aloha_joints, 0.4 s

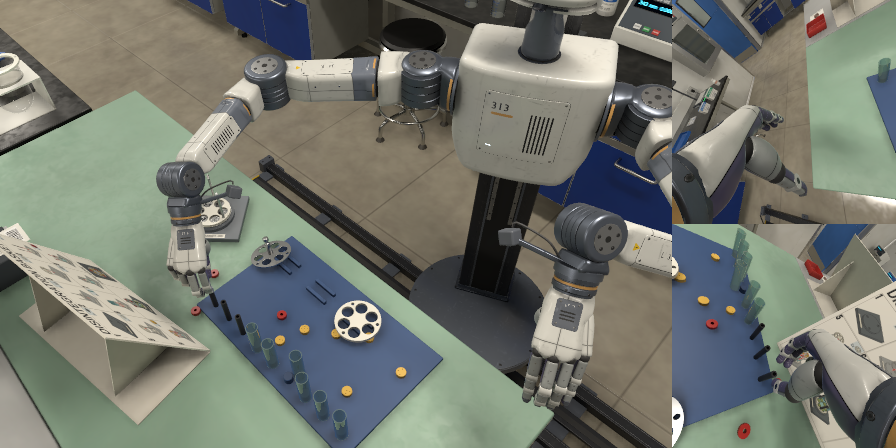R joints 83 77 -88 74 111 -54 -36, 568 -534 98, -1 0 -100, 91 42 0, 25, tips 15 27 125, 24 67 125, 7 67 125, -10 40 66, -22 39 59. L joints 80 30 -60 100 51 -98 56, 608 112 230, 0 0 -100, -100 0 0, 96, tips 15 12 123, 21 -106 124, 4 -106 125, -13 -107 122, -28 -104 102. Torso joints 630. Base. Camera 1084 14 1008, -61 -28 -74, -37 93 -6
[1.392, 0.531, -1.043, 1.746, 0.896, -1.703, 0.978, 1.00, 0.015, 0.012, 0.123, 0.021, -0.106, 0.124, 0.004, -0.106, 0.125, -0.013, -0.107, 0.122, -0.028, -0.104, 0.102, 1.456, 1.351, -1.539, 1.290, 1.930, -0.938, -0.623, 0.26, 0.015, 0.027, 0.125, 0.024, 0.067, 0.125, 0.007, 0.067, 0.125, -0.010, 0.040, 0.066, -0.022, 0.039, 0.059, 0.630, 0.000, 0.000, 0.000]

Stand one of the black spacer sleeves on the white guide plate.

[1.392, 0.531, -1.043, 1.745, 0.896, -1.703, 0.978, 1.00, 0.015, 0.012, 0.123, 0.021, -0.106, 0.124, 0.004, -0.106, 0.125, -0.013, -0.107, 0.122, -0.028, -0.104, 0.102, 1.419, 1.352, -1.542, 1.293, 1.949, -0.891, -0.646, 0.26, 0.015, 0.027, 0.125, 0.023, 0.067, 0.125, 0.007, 0.067, 0.125, -0.010, 0.040, 0.067, -0.021, 0.039, 0.059, 0.630, 0.000, 0.000, 0.000]
